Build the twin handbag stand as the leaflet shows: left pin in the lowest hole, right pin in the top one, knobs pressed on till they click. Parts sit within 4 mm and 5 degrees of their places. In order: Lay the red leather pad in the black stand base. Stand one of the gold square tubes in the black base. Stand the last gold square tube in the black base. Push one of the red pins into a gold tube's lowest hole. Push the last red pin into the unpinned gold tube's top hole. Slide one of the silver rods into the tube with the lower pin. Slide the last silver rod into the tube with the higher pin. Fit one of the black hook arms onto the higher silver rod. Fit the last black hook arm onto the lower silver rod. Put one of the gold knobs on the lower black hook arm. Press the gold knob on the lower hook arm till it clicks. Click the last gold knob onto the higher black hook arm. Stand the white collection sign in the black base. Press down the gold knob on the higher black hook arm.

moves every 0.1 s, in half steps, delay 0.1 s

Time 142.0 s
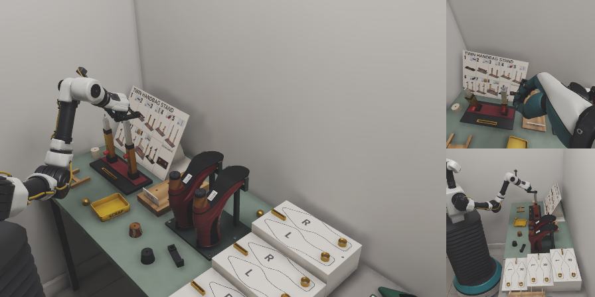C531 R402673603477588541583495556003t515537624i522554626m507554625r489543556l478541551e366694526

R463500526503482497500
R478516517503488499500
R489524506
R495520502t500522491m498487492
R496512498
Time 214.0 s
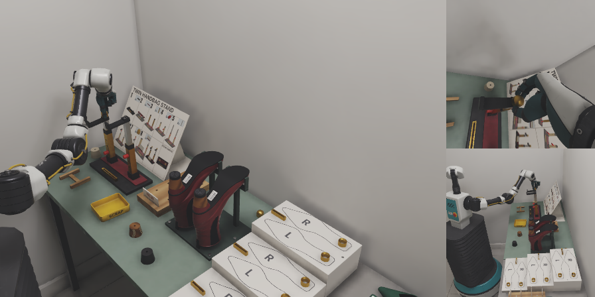C531 R378700655500600501477499597023t515527625i524565626m506564625r490540566l479540559e370691564

Rt502522494i499493497m499494497r500500497l500500498
Rt503527491i498488496m499489495
Rt503524491r500500497l501500497
Rt503524492i498486496m500488495r500500497
Rt502523492l501501498
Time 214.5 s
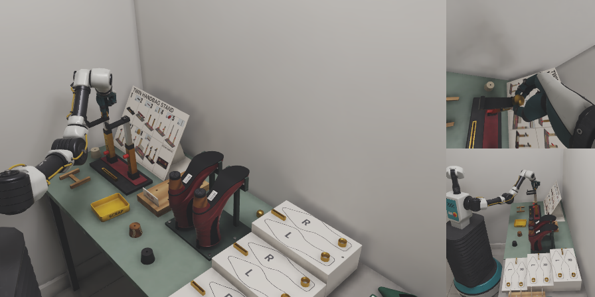C531 R378700655500600501477499597019t515530624i524564625m506563625r491540563l479540557e370691564

Rr499500497l500500498
hold
Rt503524492r500501497l500500498
hold
hold
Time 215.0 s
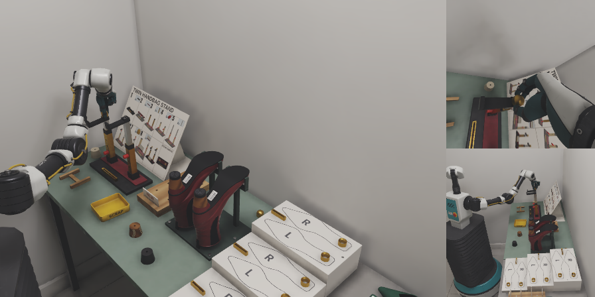C531 R378700655500600501477499597018t514530624i525563625m506563625r490540559l479540554e370691564

R497492497t504524491r499501498l500501498
R497490497
R499488497
R499488497r500502499l500501499
hold
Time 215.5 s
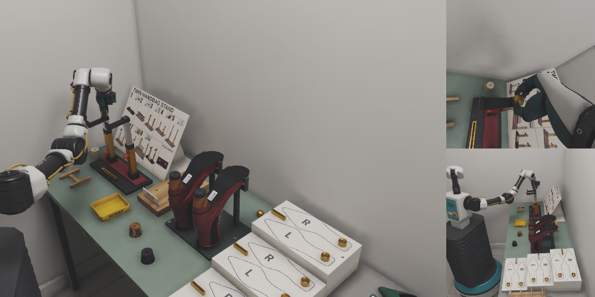C531 R378699655500600500477499597018t515530624i525563625m506563625r490542556l478541551e370690564

hold
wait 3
R497500497
R497504497
hold
hold
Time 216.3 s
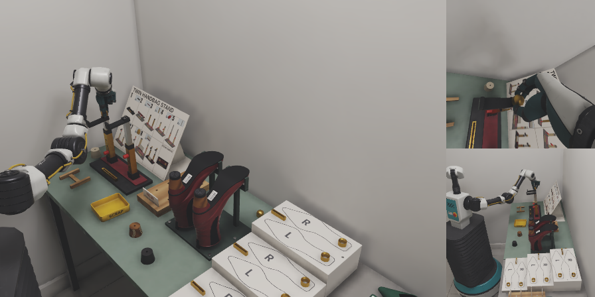C531 R378699655500600500477499597018t515530624i525563625m506563625r490543555l478542550e370690564

Ri496486495m500489496
R500496496
hold
Rt502512497i499492498m500494498
Rt500501500i501500500m500500499
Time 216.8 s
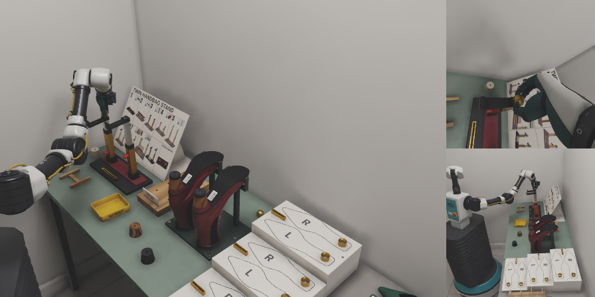C531 R378700655500600501477499597019t515530624i524564625m506563625r490543555l478542550e370691564

R499494497t500498500i501502500m500502500
Rt500497500i500504500m500504500
Rt500494500i499507500m500507500r500499502l500499501
Rr500496504l501498505
Rt500497500i499503500r500499505l500499504
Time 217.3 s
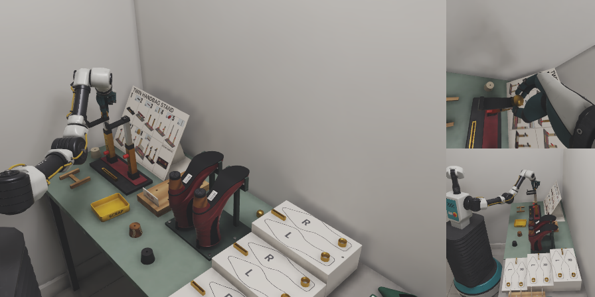C531 R378700655500600501477499597028t515525624i525568626m506567625r490543556l478542551e370690564

Rr500499503l500500504
Ri500499500r500501504l501499504
Rr500500504
R497486497l501499503
R497472497r500500502
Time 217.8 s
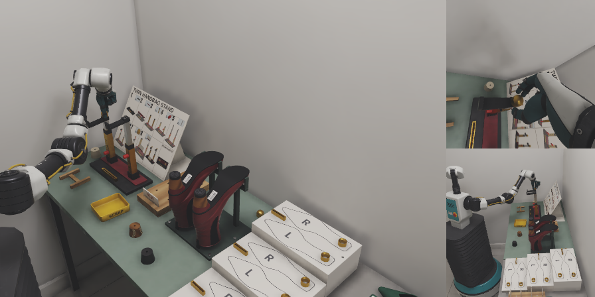C531 R378700655500600501477499597034t515522624i524571626m506571625r490541562l478540557e370690564

R497458497t500505500i500494499m500496500r500499502
R497458497
R497466497t500505500i500494500m500496500
Rt500504500i500496500m500496500
Rt500504500i500496500m500496500
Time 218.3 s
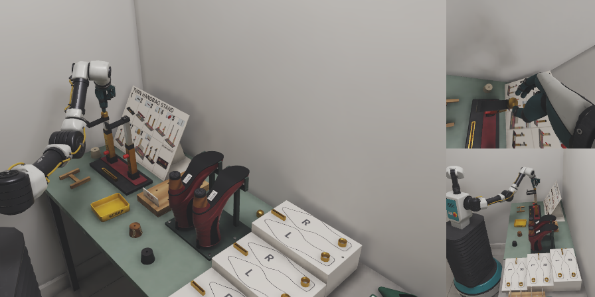C531 R378692655500600501477499597024t515527624i524565625m506567625r490540566l479539559e368684565

R500500496t500504500i500495500m500496500
Rt500504500i500496500m500496500
R498500495t500504500i500495500m500496500
R497498497t500504500i500495500m500496500
R497500497t500504500i500495500m500496500
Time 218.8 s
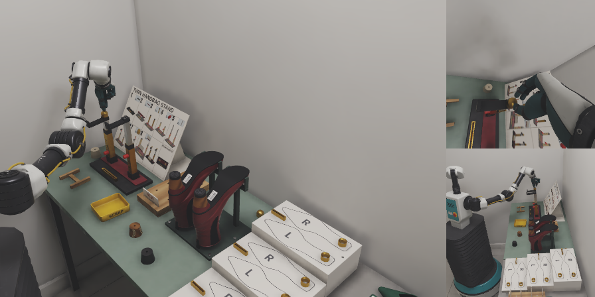C531 R378692655500600501477499597013t515533624i524559625m506562625r490540566l479539559e369685565

Rt500504500i500495500m500496500
Rt500505500i500495500m500495500
Rt500505500m500495500
Rt500505500m500495500
Rt500505498i499497499m500498499
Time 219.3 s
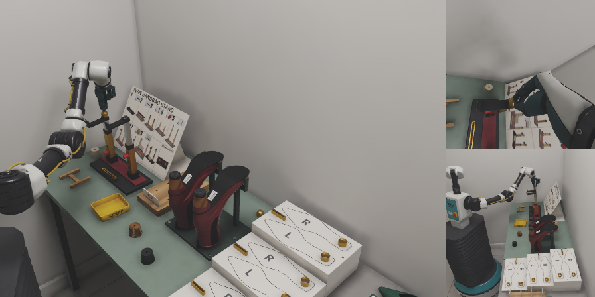C531 R378693655500600501477499597000t515540625i524551626m506554625r490540566l479539559e369685565

Rt502522491i496489496m499491495r500500498l500500499
R499504497t505537478i494481490m498483489r500500497l500500497
R499514497498498499500t505530484i495484492m499486492r500500497l501500497
R497522497t504520490i497488494m499491495r500500497l501501497
R498526495t502510495i498494498m499496498r500500497l501501498
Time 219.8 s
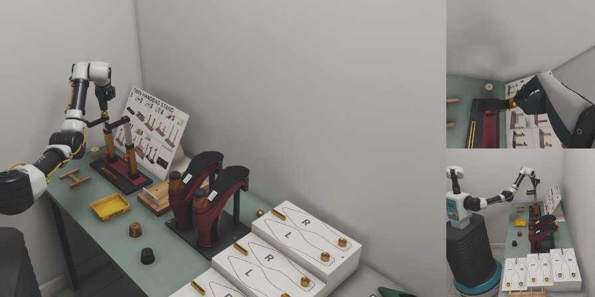C531 R378694655500600501476499597000t515547622i524548625m506550624r490540563l479539557e369686565

R498536495t501502499i499500500m501500500r500500497l500500498
R499546497t501498500i500502501m501502501r500500497l500500498
R500554500496500500500t503516492i498493496m500493496r500501498l500501498
R500560500t506532480i495485491m499484490
R500502504500500500500t508542470i493480487m498479486r500501499l500501499
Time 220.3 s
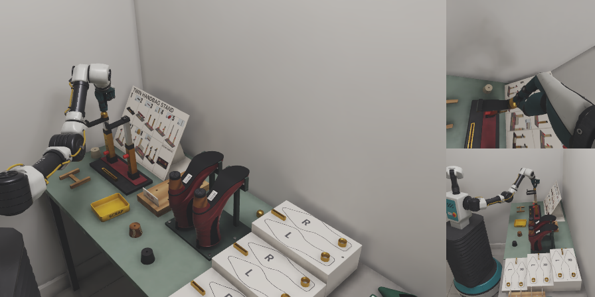C531 R377694655499600503476497597000t514545622i523547625m505552624r490540559l479540554e369687565

Ri494482489r500501499l500501499
R498500504t508537474i493481490m498480487r499501498
Rt508538473i494482490l500500499
Ri494482489r500501499l500500499
Rt507536475i494483489
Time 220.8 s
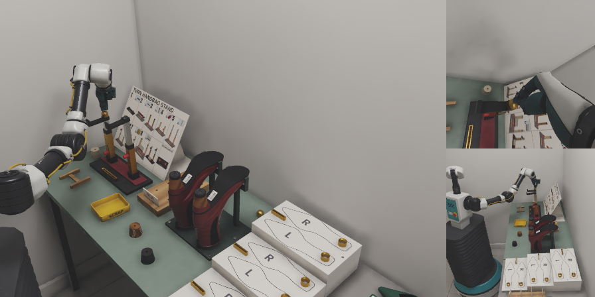C531 R378695656499600504476496597000t514549621i523545624m506550623r490542557l478542552e369687565

R497504497t507535474i495483490m498481488r500501499
R499514497t505530479i496486492m498484490r500501498l500501498
R500520496t503523485i498490495m498488493
R500520496t502516490i500494498m498492496r500501498l500501498
Rt501508495i504497500m496496499r499501498l500501498
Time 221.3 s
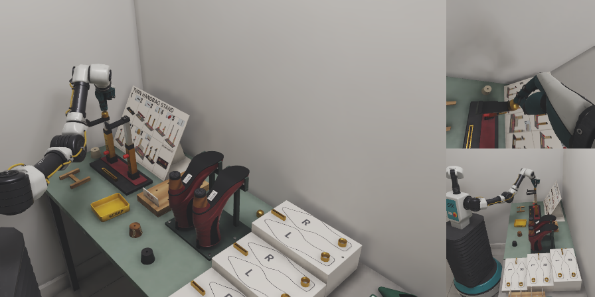C531 R377695656499600505476495597000t513549621i520546623m507551624r490543555l478542550e370688565

Rt503500499i507503502m496498500r499501498
Rt501494501i503506502m501503504r499501500l500500501
Ri502506502r500500503l501498503
Rm500505504r500499505l501498504
Rt500497500r500498505l501498504
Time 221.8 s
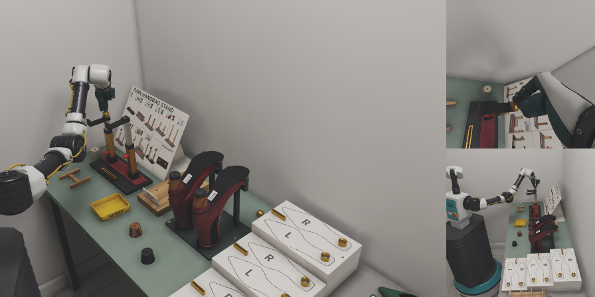C531 R377695656499600505476495597000t514546620i525547625m504549623r490544554l477543549e369688565

R500514496494500500500t501506498i499497499m499501502l501499503
R499506493492500499500t502519492i497491497m499495498
R497498490492500499500t502514495i497494498m500498499r500500501l501500501
R497494490494502500500t500494501i499508501m501512503r500499503l500500502
R497490492496502498500t499473505i499522502m501523505r500498504l500500503
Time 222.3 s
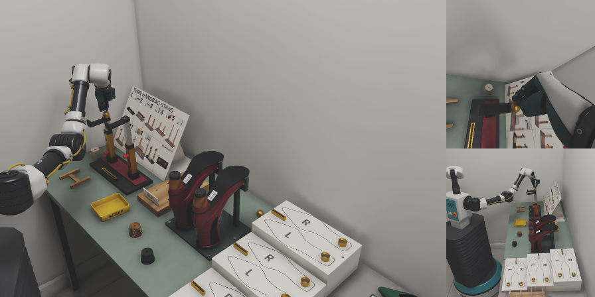C531 R377695655500600501476499597000t516551618i527548625m503546621r490542559l478541554e369687565

Rt499468505i500525501m500524504r500500503l501499505
R498496495i499519499m500522503r500500502l501498503
Rt500489501m502514501r500500502l500499503
R499498497i499503499m502505500r500500502
Ri499500499m502499499r500500502l500500501
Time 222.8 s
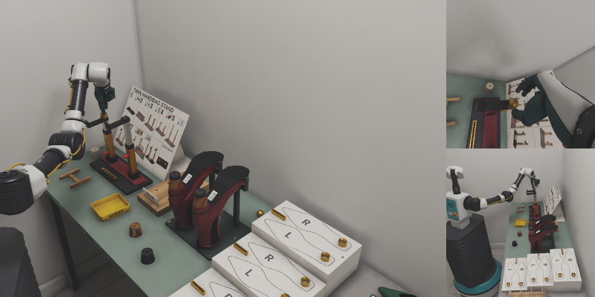C531 R377695654500600499477501597038t515521623i525573626m504574626r490541564l479539559e368686565

R497498497
R497500497t500501501
R499506497
R500514496
R500522496
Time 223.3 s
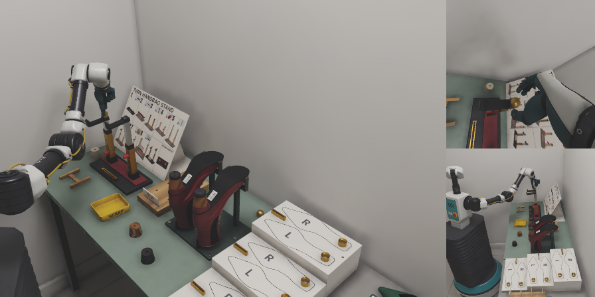C531 R377695654500600500477500597040t515519625i524574625m507575625r490540566l478539560e368687565

R499524497
R499518497
hold
hold
Rt500502500i500499500m500499500
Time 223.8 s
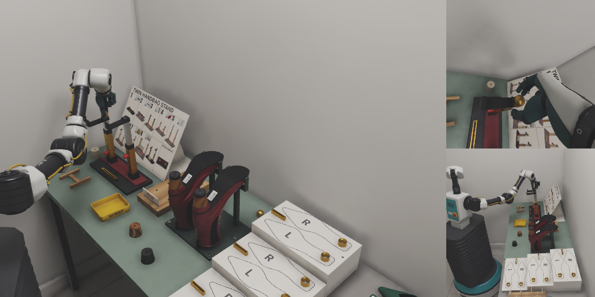C531 R377701654500600500477501597040t515520625i524574625m507575625r490540566l478539560e369691564

Rt500506500i500495500m500495500
hold
Rt500506499i500495500m500495500
Rt500505500i500495500m500495500
Rt500505500i500495500m500495500
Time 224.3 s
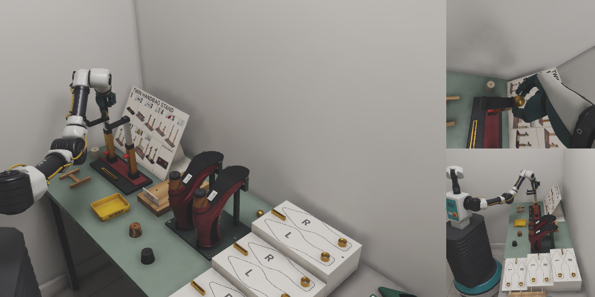C531 R377701654500600500477500597029t515525625i524569625m507570625r490540566l478539560e369691564

Rt500504500i500495500m500495500
Rt500499500i500495500m500498500
Rt501506498i499498499m499498499
Rt502517495i498494498m499494497r500500498l501500498
Rt503525492i498491497m499490496r500500497
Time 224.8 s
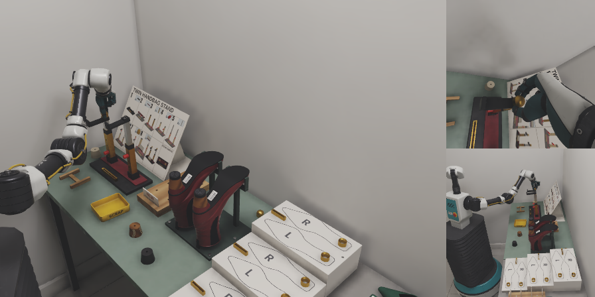C531 R377701654500600500477501597022t515528624i524564625m506566625r490540566l478539560e369691564

Rt502519495i499492498m500491497r500500497l501501497
Rt502517495r500500497
Rm500490496r500500497l501500497
Rr500500497l500500498
hold
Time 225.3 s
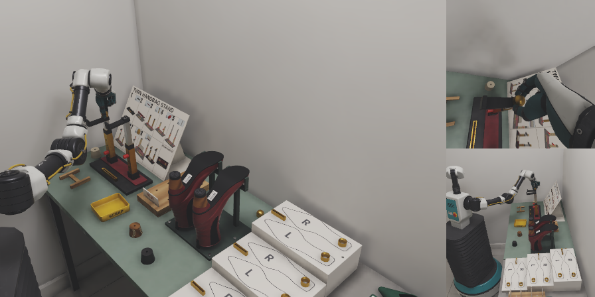C531 R377701654500600500477500597020t515530624i524563625m506566625r490540562l479540556e369691564

Rr500501497l500500498
R499494497
R499492497t501517494r500501497l500501498
R497490497
R497486497
Rt502519494i498491497m500489496r500501499l500501498
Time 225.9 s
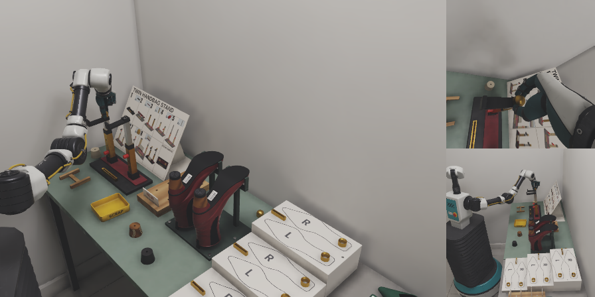C531 R378701655500600499477501597020t515530624i524563625m506566625r490541557l478540553e369691564

Rt502522492i498490496m500488495
Rt502524491i498488496m499486494r500501499
hold
Ri498489496
hold
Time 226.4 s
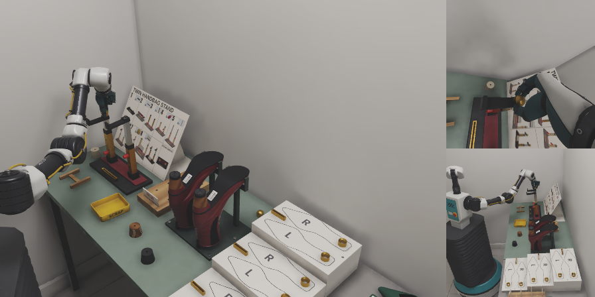C531 R377700655500600500477500597019t514531624i524563625m506566625r490542556l478541551e369690564

hold
R499494493500498500500
R499496491500496500500
R500500494
R500504496
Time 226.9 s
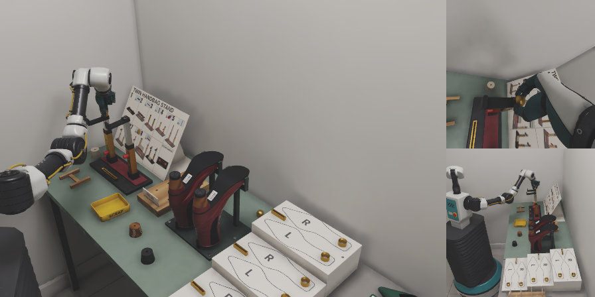C531 R377700654500600500476500597019t514531624i523563625m505566625r490543556l478541551e369691564

hold
hold
Rt502520493i499491497m500488495r499501500
Rt502516495i499493498m501490496
hold
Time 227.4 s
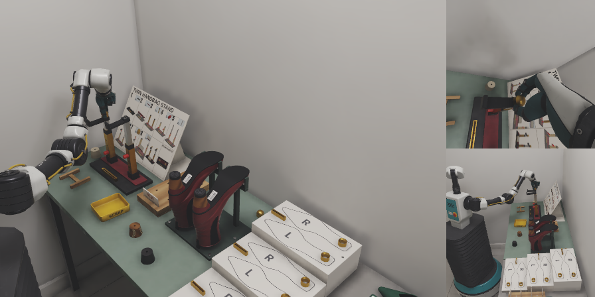C531 R377701654500600500475500597019t514531624i523563625m505566625r490543556l478541551e370691564

Rt501510498i499496499m500494498
Rt500502500i500499500m499499500
R498494495t500499500i500502500m499502500
Rt500497500i500504500m499504500
Rt500492500i500508500m500508500r500499501l500499501
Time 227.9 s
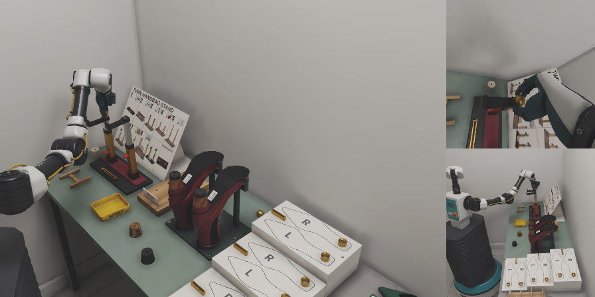C531 R377700654500600500475500597023t514528625i524565625m505568626r489543556l478542551e370691564

R499496497t500490500i500509500m500508500r500498504
Rt500493500m501504500r501498506l500499504
Rr500499504l501499503
Rl501499506
Rt501500500r500500502l501499504
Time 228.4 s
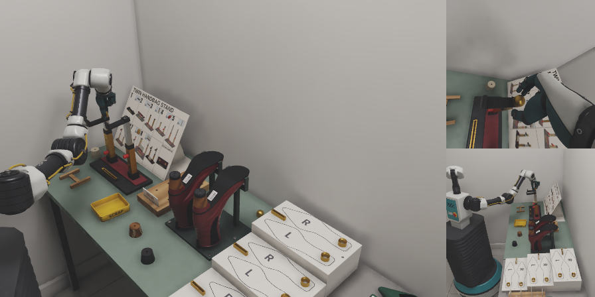C531 R378700654500600500475500597041t514519625i524574625m506575625r490541561l478540554e370691564

Rl500500503
Rr500500502l500500502
Rr500500502
Rr500500502l501500501
hold
Rr500499501
Rr500499501
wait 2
R497476497
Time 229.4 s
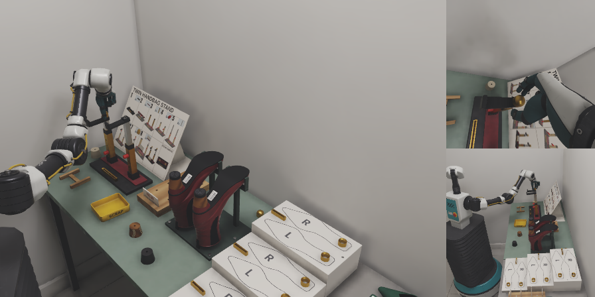C531 R378700654500600500475500597041t515519625i524574625m506575625r490540566l479539559e370691564

R500456496t500497500i500503500m500503500
R502438494500498500500
R509440493498496499500m500502500
R526456489499490497500
R544480483499486497500
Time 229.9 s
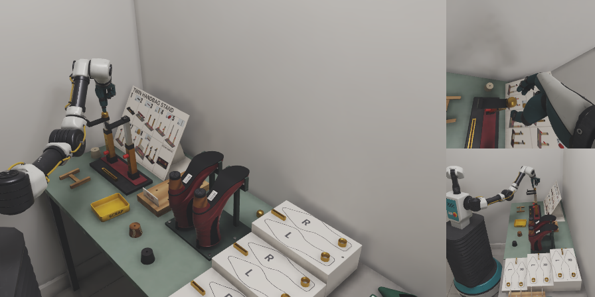C531 R379690654500600499473501596046t515517625i524577625m506577626r490540566l479539559e369683565

R565506479497480497500
R582520475495476496500
R588536469493474495500
R589548463493474495500
R584556459493474495500
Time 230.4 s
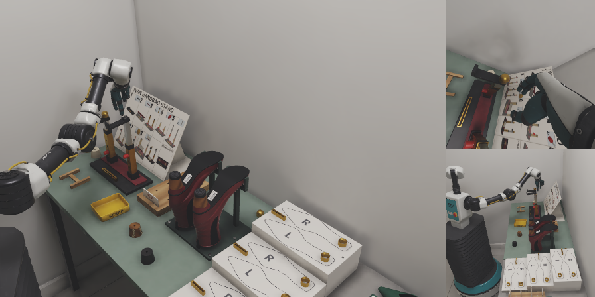C531 R395693649504600496458505591046t515516625i524577625m506577626r490540566l479539559e379677564

R578558457493476495500
R568552456495478496500
R555546460495482496500
R542532467497486497500
R527522476496490498500
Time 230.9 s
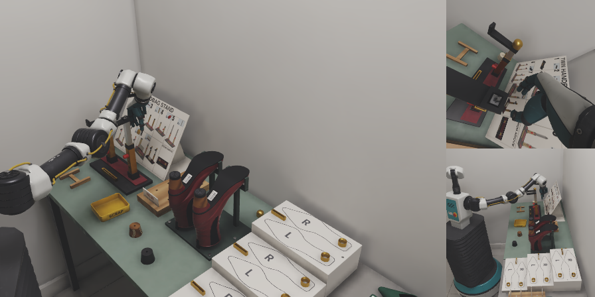C531 R414707641509599492441511580046t515516625i524577625m506577626r490540566l479539559e390680560

R512510486
hold
hold
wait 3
R497496492
R495496491
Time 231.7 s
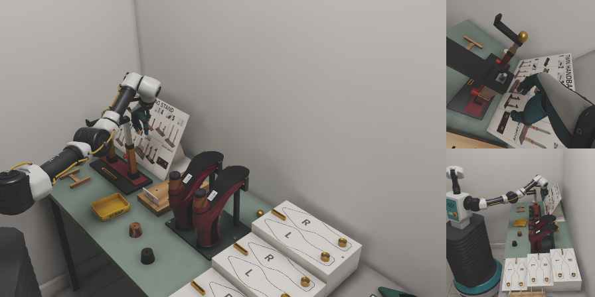C531 R418711638510599491438513577046t515516625i524577625m506577626r490540566l479539559e392678559

hold
hold
hold
B499499500
B497496501
B493492501
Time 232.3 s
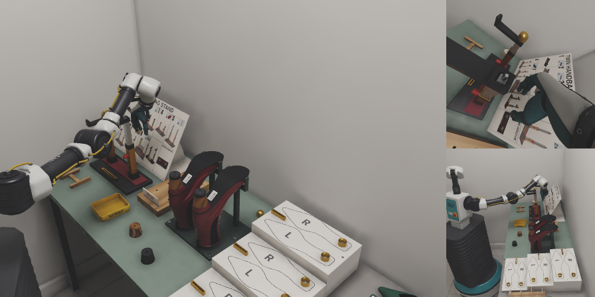C531 R418711638510599491438513577046t515516625i524577625m506577626r490540566l479539559e393680559

B489488501
B486485502
B483481503
B480477503
B477473504
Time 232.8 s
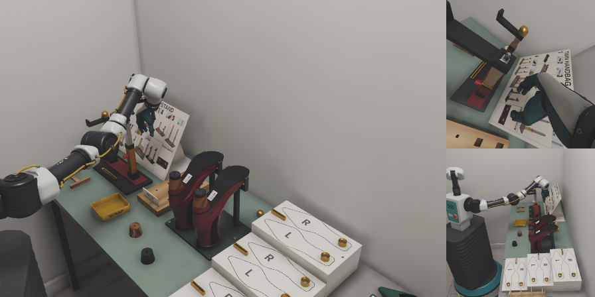C531 R425711634510599491437513577046t515516625i524577625m506577626r490540566l479539559e400680555

B475471504
B473469504
B470467505
B469466505
B469464505
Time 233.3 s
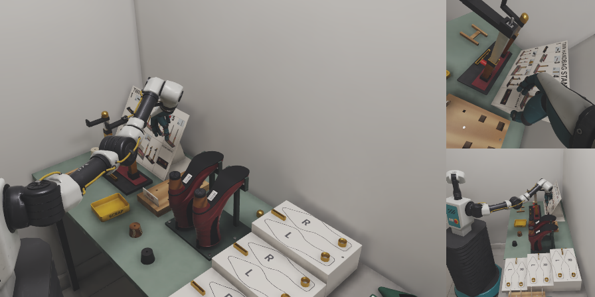C531 R442711627510599491436513576046t515516625i524577625m506577626r490540566l479539559e418680547

B468463505
B468463505
B467463505
B468464505
B469465505
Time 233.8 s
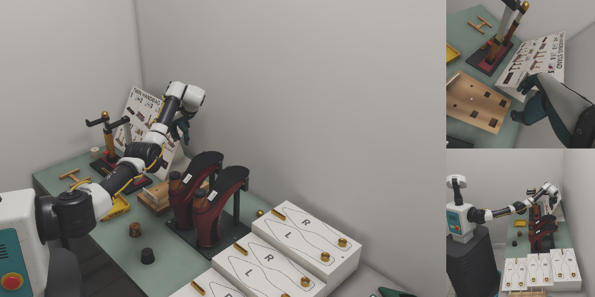C531 R462711617510599492435513575046t515516625i524577625m506577626r490540566l479539559e440680537

B471467505
B472469505
B474471504
B477473503
B480476503
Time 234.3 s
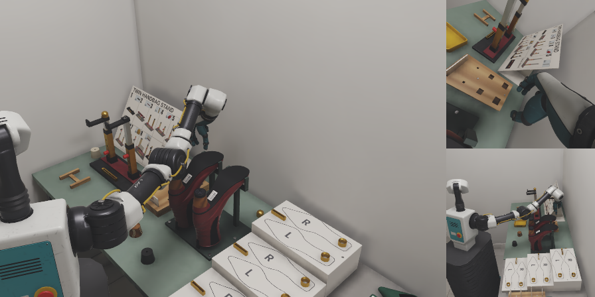C531 R480711609510599492433513573046t515516625i524577625m506577626r490540566l479539559e459680529

B482480503
B485484503
B489487502
B493491501
B496496500
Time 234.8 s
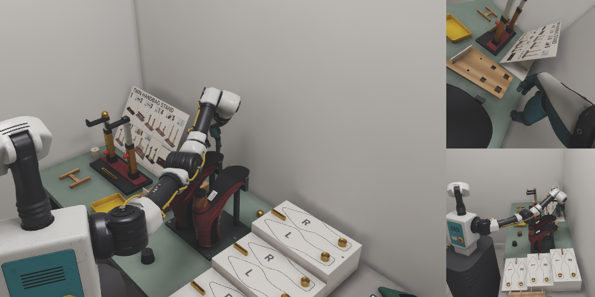C531 R491710604510599492433513573046t515516625i524577625m506577626r490540566l479539559e471680524

hold
hold
hold
hold
hold
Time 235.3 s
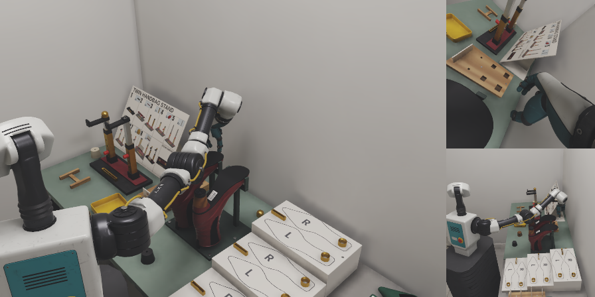C531 R492710604511599492433513573046t515516625i524577625m506577626r490540566l479539559e472680524

hold
hold
hold
R514482482503498499500
R533468468504494500500
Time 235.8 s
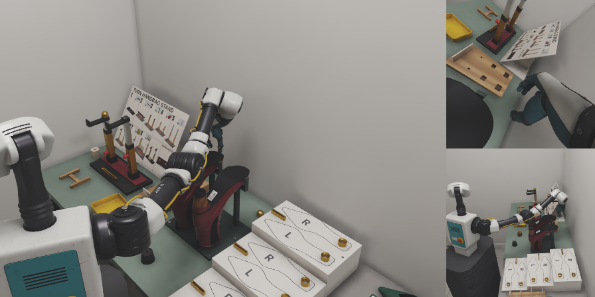C531 R492710604510599492433513573046t515516625i524577625m506577626r490540566l479539559e472680523

R558454453507492499500
R570450445509490499500
R579450435510490497500
R580462431510488497500
R575490433510488497500
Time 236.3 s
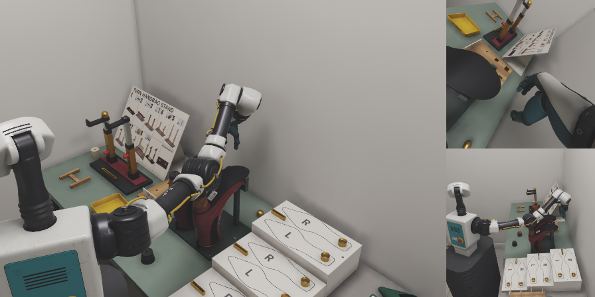C531 R509700593512599500427509568046t515516625i524577625m506577626r490540566l479539559e484682518

R566520439510488496500
R552548448509490493500
R539564458509490493500
R532578465507492494500
R531584467506492496500
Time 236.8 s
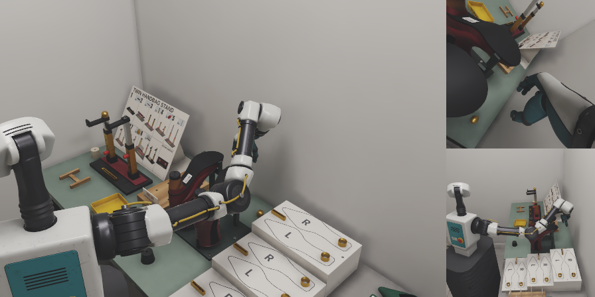C531 R523710581517598509422508562046t515516625i524577625m506577626r490540566l479539559e504690500

R531590467505490498500
R535598462506490500500
R537602457505490504500
R534598454503490510500
R525590456502492512500
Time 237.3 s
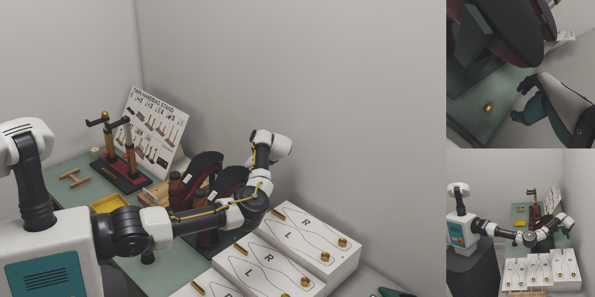C531 R532734574516598514417505555046t515516625i524577625m506577626r490540566l479539559e517685482

R513572469500494511500
R505556478500496506500
R496538488
R497524490500500500500
R499512493
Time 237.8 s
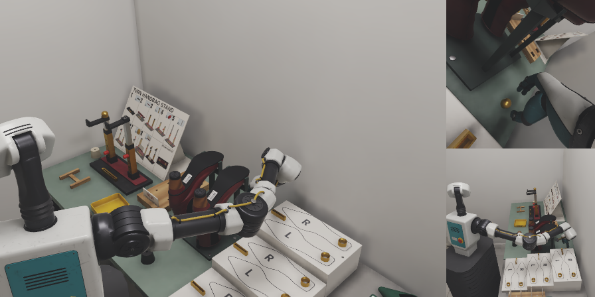C531 R535749569509598515415500552046t515516625i524577625m506577626r490540566l479539559e516690482

R498506495
hold
hold
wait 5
R496510494
R496524494
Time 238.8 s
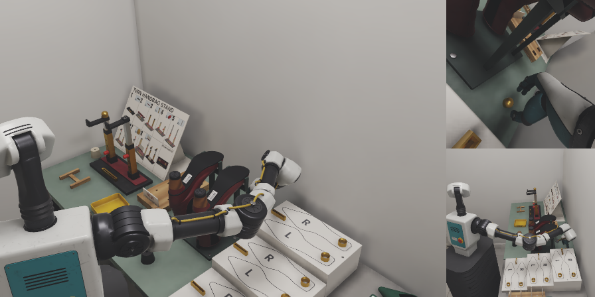C531 R535751569509598515415500552046t515516625i524577625m506577626r490540566l479539559e516692482

R496534494
R498534495t500506500i500495500m500495500
R495530496
R495522496t500506500i500495500m500495500
Rt500505500i500495500m500495500
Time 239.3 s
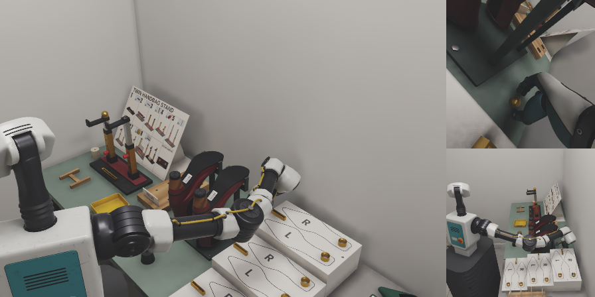C531 R535759569509599515415500552038t515520625i524574625m506574626r490540566l479539559e513698484

R498500495t500504500i500495500m500495500
Rt500504500i500495500m500495500
Rt500505500i500495500m500495500
Rt500505500i500495500m500495500
Rt500505500i500495500m500494500
